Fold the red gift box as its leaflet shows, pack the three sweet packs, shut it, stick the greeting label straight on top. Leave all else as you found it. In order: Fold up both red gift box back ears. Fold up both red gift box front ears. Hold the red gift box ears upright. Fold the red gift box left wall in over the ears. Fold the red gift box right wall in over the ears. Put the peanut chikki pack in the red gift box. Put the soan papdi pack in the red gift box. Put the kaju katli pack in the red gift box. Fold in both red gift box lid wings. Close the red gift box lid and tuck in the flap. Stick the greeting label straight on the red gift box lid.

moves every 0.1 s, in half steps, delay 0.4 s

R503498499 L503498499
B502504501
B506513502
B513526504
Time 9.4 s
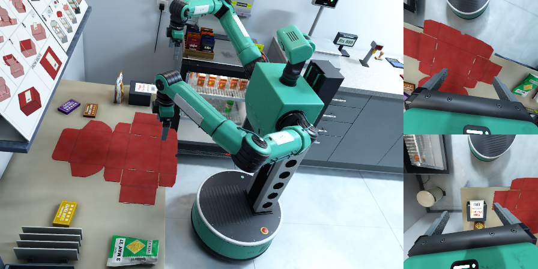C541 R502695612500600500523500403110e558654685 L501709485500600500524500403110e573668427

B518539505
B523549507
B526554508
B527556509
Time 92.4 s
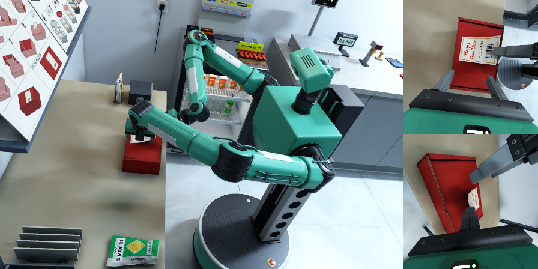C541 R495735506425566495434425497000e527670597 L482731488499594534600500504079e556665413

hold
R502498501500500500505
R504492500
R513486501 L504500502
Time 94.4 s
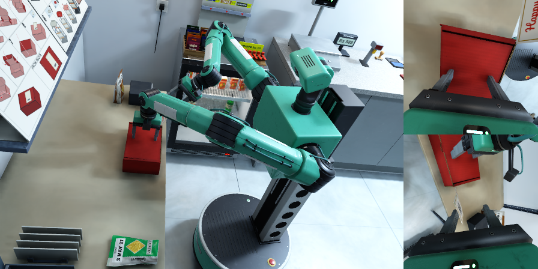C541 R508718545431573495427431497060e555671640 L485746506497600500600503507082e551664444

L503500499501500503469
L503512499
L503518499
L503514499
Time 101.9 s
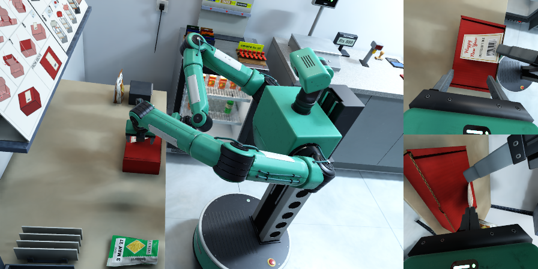C541 R495732506417553517446416499000e524667582 L482731486497594534600500508081e557664412

R504504500
hold
hold
L502504516494500500492
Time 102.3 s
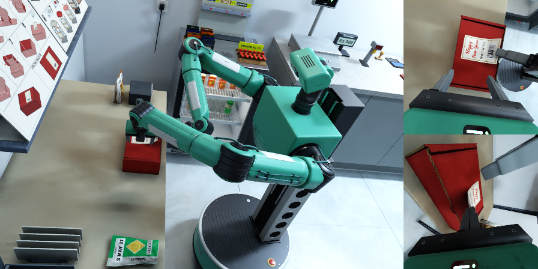C541 R497739506417553517446416499000e523671580 L482731486497594534600500508081e557664412

L499510534483500499478
R502498501 L498518558472500499500
L497522570465500496465e474494628
L498530575462500497500
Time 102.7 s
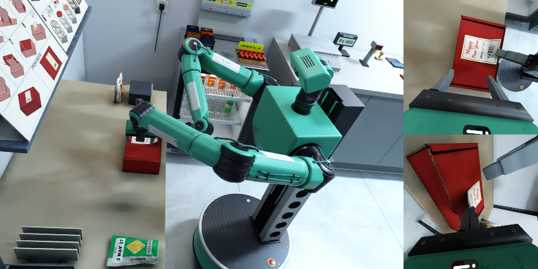C541 R498739506417553517446416500000e523672580 L482731486497594534600500508081e557664412

L497534566466500499500
L499536540478502500500
L502534516491500501500
L503532499497500501500
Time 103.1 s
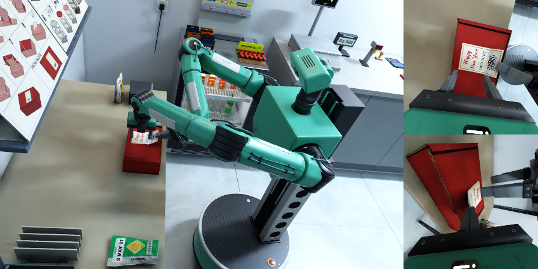C541 R498739506417553517446416500000e523672580 L481736498499599514600500507051e553662429

L503528499
L503516499
R503494499499500502513
hold
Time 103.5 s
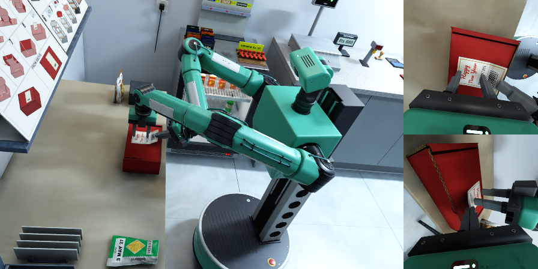C541 R497739507417553517446416500000e523672579 L481743506500600500600500507046e550666447

hold
hold
R503498499500500500505
R504492500
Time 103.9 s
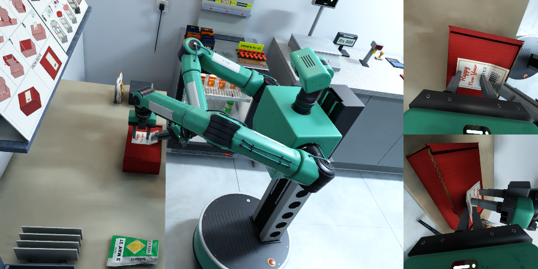C541 R497739507417553517446416499013e522672579 L481745506500600500600500507045e550667448

R509486499
R517488501
R525494502e504490491
R536496502
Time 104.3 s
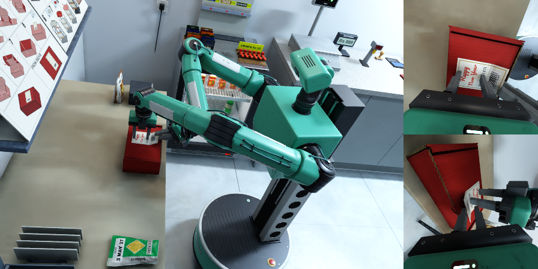C541 R498739506417553517446416500018e523672579 L481745506499600500600501507045e550667447

R546492504502500501504e505478483
R551486508e511458479
R550480510e515450478
R534486507e512466487
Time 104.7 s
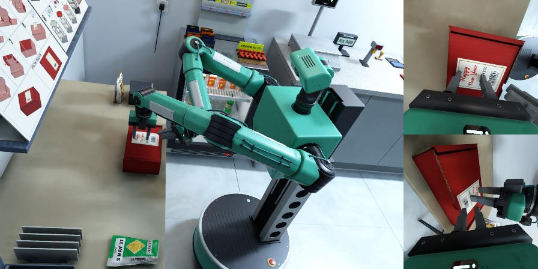C541 R502737507417553517446416500018e523670579 L481745506499600500600501507045e550667447

R514494503
hold
hold
hold
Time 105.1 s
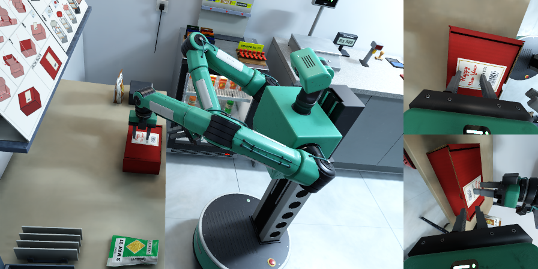C541 R512734508417553517446416499022e525662575 L481745506499600500600501507045e550667447

hold
hold
hold
R499500497
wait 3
R502490516 L503498499
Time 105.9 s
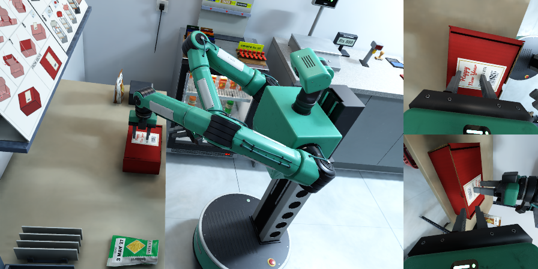C541 R512734509417553517446416499022e526661574 L481745506499600500600501507045e550667447

R500482537499500497505 L504488500501500498505
R498472562500502496500 L517480501
R499464577500500494515 L532480502501500498507
R498460584501500487500 L540490501
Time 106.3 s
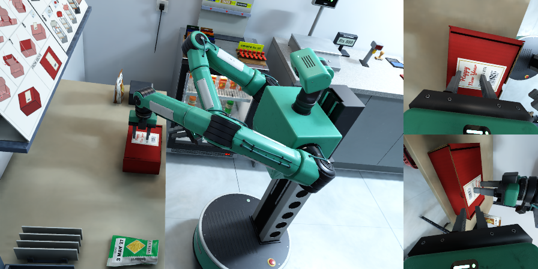C541 R512734509417553517446416499022e526661574 L481745506499600500600501507045e550667447

R496462585501500481516e553484630 L542504502e507482488
R494464584501500477500 L528516501
R493464579501500477505 L513522499
R494470562501500481500 L503518497
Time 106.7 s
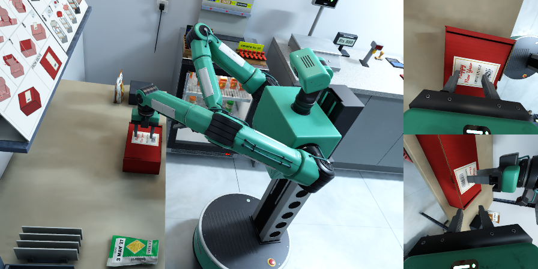C541 R511728522419556517443418499038e530658589 L484743506500600500600500507054e551664446

R497480540502502486500 L501506498
R499490517 L502498496
R501496503501500498500 L502484494500500500504
L504448476
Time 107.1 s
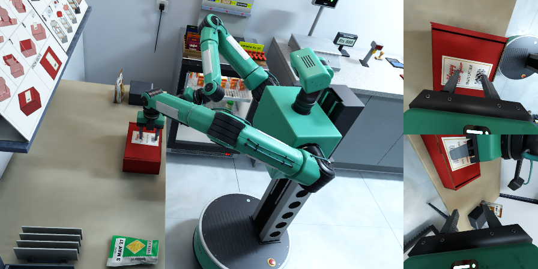C541 R510721540429568517431428499059e542656616 L489746507500600500600500507054e552662444

L509418452500500500503
L518418419
L526438390501500498504e534456412
R501498498 L527450375e539460404
